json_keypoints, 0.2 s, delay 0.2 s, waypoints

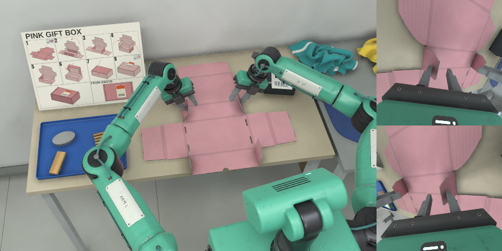R 711 -113 74, 4 42 -91, -9 -90 -42, 38. L 728 67 72, -3 -42 -91, -8 -90 42, 38. Base. Camera -208 282 1286, 57 -13 -81, -24 -97 -1
{"right": {"points": [705.8, -162.7, 183.0, 713.6, -86.3, 86.2, 708.4, -139.2, 61.8]}, "left": {"points": [732.3, 117.3, 181.1, 725.8, 40.5, 84.6, 730.5, 92.9, 60.1]}, "base": [0.0, 0.0, 0.000]}

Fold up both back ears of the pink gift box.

{"right": {"points": [708.9, -135.7, 142.8, 716.6, -63.8, 44.1, 712.4, -106.8, 23.9]}, "left": {"points": [730.0, 90.1, 140.0, 723.8, 17.6, 41.6, 727.8, 61.2, 21.1]}, "base": [-0.2, -0.2, 0.000]}
